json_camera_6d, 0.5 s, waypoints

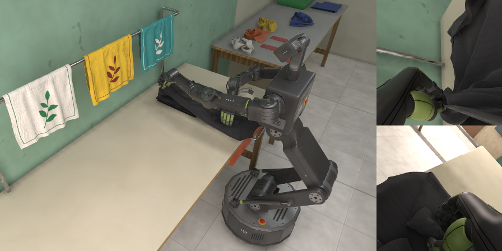R 250 -27 1855, -2 78 63, -27 60 -75, 38, tips 15 20 124, 21 73 125, 4 73 125, -13 73 122, -28 75 109. L -158 -248 2002, -49 56 67, -14 70 -70, 0, tips 14 -41 124, 22 -54 127, 3 -50 124, -13 -47 121, -28 -49 109. Base. Camera 1968, 3 -77 -63
{"right": {"position": [0.250, -0.027, 1.855], "rotation": [0.962, 0.189, -0.197, -0.271, 0.602, -0.751], "gripper": 0.038, "thumb": [0.015, 0.020, 0.124], "index": [0.021, 0.073, 0.125], "middle": [0.004, 0.073, 0.125], "ring": [-0.013, 0.073, 0.122], "little": [-0.028, 0.075, 0.109]}, "left": {"position": [-0.158, -0.248, 2.002], "rotation": [0.858, 0.437, 0.270, -0.140, 0.705, -0.696], "gripper": 0.000, "thumb": [0.014, -0.041, 0.124], "index": [0.022, -0.054, 0.127], "middle": [0.003, -0.050, 0.124], "ring": [-0.013, -0.047, 0.121], "little": [-0.028, -0.049, 0.109]}, "base": [0.000, 0.000, 0.000]}

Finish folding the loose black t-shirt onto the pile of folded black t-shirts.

{"right": {"position": [0.250, -0.027, 1.855], "rotation": [0.962, 0.189, -0.197, -0.271, 0.602, -0.751], "gripper": 0.025, "thumb": [0.015, 0.027, 0.124], "index": [0.021, 0.067, 0.125], "middle": [0.004, 0.063, 0.125], "ring": [-0.013, 0.063, 0.122], "little": [-0.028, 0.065, 0.109]}, "left": {"position": [-0.158, -0.248, 2.002], "rotation": [0.858, 0.437, 0.270, -0.140, 0.704, -0.696], "gripper": 0.000, "thumb": [0.021, -0.078, 0.103], "index": [0.019, -0.028, 0.115], "middle": [0.005, -0.041, 0.119], "ring": [-0.013, -0.047, 0.122], "little": [-0.028, -0.049, 0.109]}, "base": [0.000, 0.000, 0.000]}
